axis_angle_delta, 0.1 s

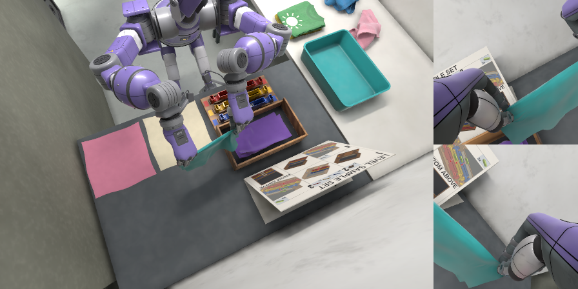R 721 -172 231, 20 -22 -96, 95 27 14, 0, tips 14 37 125, 17 50 125, 7 45 63, -10 43 55. L 660 17 220, 16 -12 -98, -98 -13 -14, 0, tips 17 -46 122, 17 -60 124, 7 -45 63, -10 -43 56. Base. Camera 916 -158 933, -29 13 -95, 31 95 4

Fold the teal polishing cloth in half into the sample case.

right position: -1.8 3.2 0.0; rotation: -0.01 0.01 -1.00 1.6; thumb: 0.4 2.4 -0.9; index: 0.5 -2.3 -1.2; middle: 0.0 0.0 0.1; ring: 0.0 0.0 0.0
left position: -1.3 3.4 -0.1; rotation: 0.00 0.16 -0.99 1.6; thumb: 0.1 -2.2 -1.3; index: 0.3 2.5 -1.1; middle: 0.0 0.0 0.0; ring: 0.0 0.0 0.0
base: 0.0 0.0 0.0
